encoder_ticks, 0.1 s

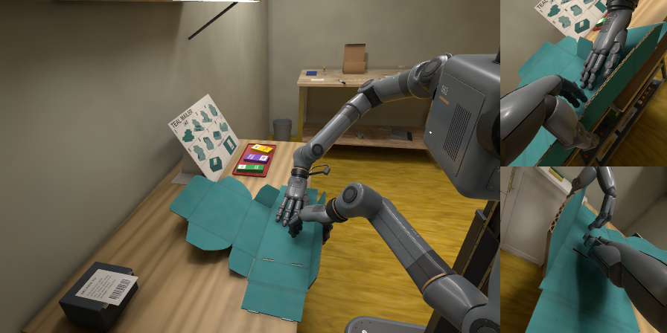R joints 35 63 -68 106 101 -28 -56, 463 -123 851, 5 18 -98, 19 96 19, 29, tips 58 103 74, 33 142 97, 6 155 100, -22 144 98. L joints 8 38 -62 124 -10 -65 55, 409 24 906, 9 -3 -100, -93 36 -10, 62, tips 16 -8 124, 27 -86 125, 6 -86 125, -16 -86 121. Torso joints 768. Base. Camera 417 685 1506, 22 -85 -49, -97 -22 -4
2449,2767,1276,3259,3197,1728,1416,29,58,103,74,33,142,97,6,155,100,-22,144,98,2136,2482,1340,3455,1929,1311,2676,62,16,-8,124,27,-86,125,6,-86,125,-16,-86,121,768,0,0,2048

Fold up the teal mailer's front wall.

2466,2762,1250,3251,3163,1713,1449,14,58,103,74,32,137,102,6,143,111,-21,141,101,2163,2469,1343,3420,1977,1295,2667,60,16,-10,124,27,-86,125,6,-86,125,-17,-87,121,766,0,0,2048
